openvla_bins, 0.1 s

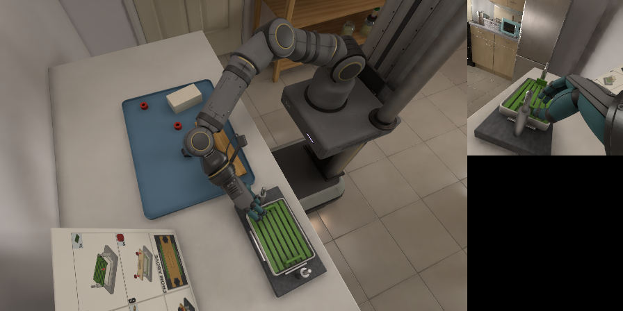R 61 125 611, 53 47 71, 28 69 -67, 20, tips 13 23 105, 20 56 105, 6 55 105. Base. Camera 674, 1 -49 -87

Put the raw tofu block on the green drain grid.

115 123 129 134 133 154 158 128 123 128 128 132 128 128 132 128 128 128 128
